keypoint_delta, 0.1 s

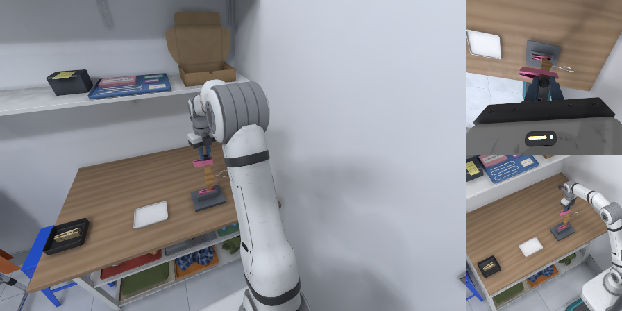R -121 489 629, 0 100 0, 81 0 59, 21. Base. Camera 768, 0 61 79, 100 0 0

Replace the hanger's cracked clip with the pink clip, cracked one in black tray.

R500501500516500513484500487
